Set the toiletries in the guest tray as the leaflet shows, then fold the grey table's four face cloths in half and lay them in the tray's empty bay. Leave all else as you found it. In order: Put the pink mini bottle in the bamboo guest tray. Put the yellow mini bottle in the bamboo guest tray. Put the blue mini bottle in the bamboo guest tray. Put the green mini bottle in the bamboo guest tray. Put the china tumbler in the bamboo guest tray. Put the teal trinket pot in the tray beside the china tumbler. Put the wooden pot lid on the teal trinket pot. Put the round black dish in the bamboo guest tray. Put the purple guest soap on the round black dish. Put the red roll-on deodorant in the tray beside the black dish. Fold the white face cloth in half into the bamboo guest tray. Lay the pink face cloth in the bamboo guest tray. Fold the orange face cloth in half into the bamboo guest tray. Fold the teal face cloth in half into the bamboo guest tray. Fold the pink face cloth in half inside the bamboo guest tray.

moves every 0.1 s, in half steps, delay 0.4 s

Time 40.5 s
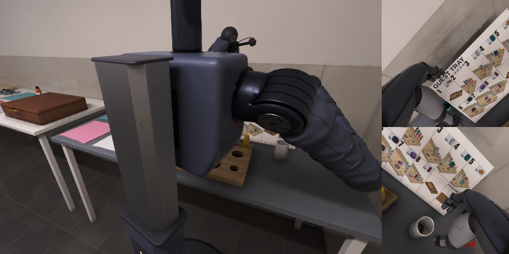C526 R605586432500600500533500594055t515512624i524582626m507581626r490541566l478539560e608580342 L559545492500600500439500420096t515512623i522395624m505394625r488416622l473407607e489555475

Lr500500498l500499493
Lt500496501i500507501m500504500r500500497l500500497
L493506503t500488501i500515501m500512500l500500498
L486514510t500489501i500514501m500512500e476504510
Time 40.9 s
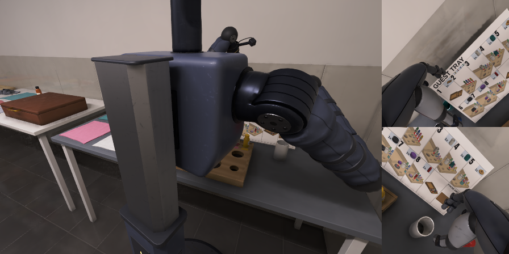C526 R605586432500600500533500594055t515512624i524582626m507581626r490541566l478539560e608580342 L559545492500600500439500420096t515512623i524395624m506394625r490460570l479462565e489555475

L474524518500502500500t500487500i500511500m500512500e454504520
L465532522500504500500t500488500i500511500m500512500e439508523
L456542531500504500500t500488500i500504500m500512500e422510524
L449550535500504500500t500493500i500504500m500505500e409510522
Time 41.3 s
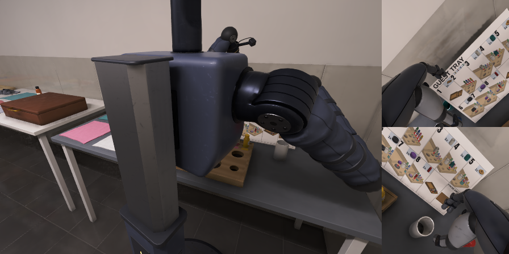C526 R605586432500600500533500594055t515512624i524582626m507581626r490541566l478539560e608580342 L559546492500600500439500420086t515505624i524406626m506401625r490460567l479461560e487556476

L442556538498504500500t499500500i500499500e406520513
L440558540498504500500t500492500i500506500m500503500r500500499l500500499
L442558540500506500500t500498500i500503500m500503500r500499500l501500500
L444560539t501490499i500505499m500505499r500499499l500500499
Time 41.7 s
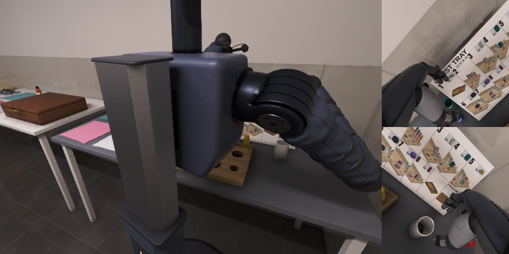C526 R605586432500600500533500594055t515512624i524582626m507581626r490541566l478539560e608580342 L551553498500600501438500422060t515491624i524416626m506416625r490460566l479461560e471557481

L451566536500504500500t500502500i500499500m500501500r500500501l500500501
L457568533500504500500
L469570527
L478570522500502500500e467534478
